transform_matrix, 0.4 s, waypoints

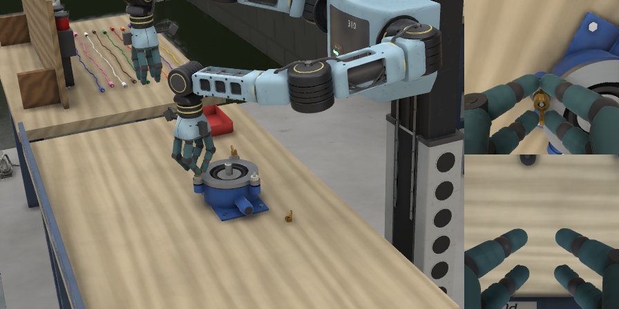R 568 -252 252, 0 0 -100, 0 100 0, 22, tips 19 -19 131, 19 19 131, -19 19 131, -19 -19 131. L 544 26 105, 0 0 -100, -91 -41 0, 0, tips 19 6 131, 19 -10 131, -19 -10 131, -19 9 131. Base. Camera 1001 1622 907, -30 -86 -42, -93 35 -6
right matrix: -1.000 0.001 0.000 0.568 0.001 1.000 0.000 -0.252 0.000 0.000 -1.000 0.252; gripper: 0.022; thumb: 0.019 -0.019 0.131; index: 0.019 0.019 0.131; middle: -0.019 0.019 0.131; ring: -0.019 -0.019 0.131
left matrix: 0.408 -0.913 0.001 0.544 -0.913 -0.408 0.002 0.026 -0.001 -0.002 -1.000 0.105; gripper: 0.000; thumb: 0.019 0.006 0.131; index: 0.019 -0.010 0.131; middle: -0.019 -0.010 0.131; ring: -0.019 0.009 0.131
base: 0.000 0.000 0.000

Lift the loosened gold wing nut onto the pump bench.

right matrix: -1.000 0.001 -0.001 0.568 0.001 1.000 -0.002 -0.252 0.001 -0.002 -1.000 0.252; index: 0.019 0.019 0.132; middle: -0.019 0.019 0.132; ring: -0.019 -0.019 0.132
left matrix: 0.874 -0.486 0.005 0.547 -0.486 -0.874 -0.002 0.029 0.005 0.000 -1.000 0.105; thumb: 0.019 -0.001 0.128; index: 0.019 0.000 0.127; middle: -0.019 0.001 0.127; ring: -0.019 0.000 0.127
